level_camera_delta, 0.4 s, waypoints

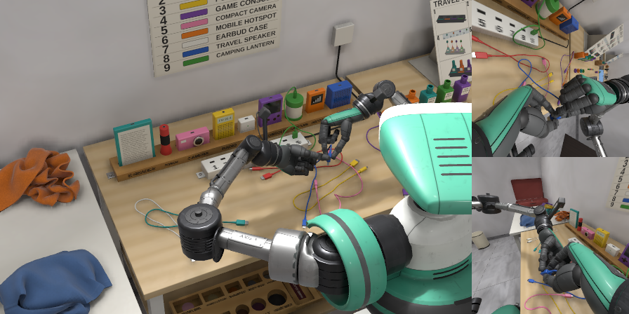R 255 1153 1283, -20 74 -64, -98 -10 20, 0, tips 15 37 124, 16 56 126, 6 44 69, -10 40 61, -21 40 56. L 241 1163 1276, 98 1 -18, -11 -74 -67, 4, tips 15 -33 125, 16 -59 125, 7 -45 63, -10 -43 56, -22 -42 50. Base. Camera 1324, 0 67 74, 100 -1 0

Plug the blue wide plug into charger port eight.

R500500500t501511496i502489496m500500496r500501496l500500497 L500500500500500500501t500501500i500499500m500500500r500500500l500500500 B500500500
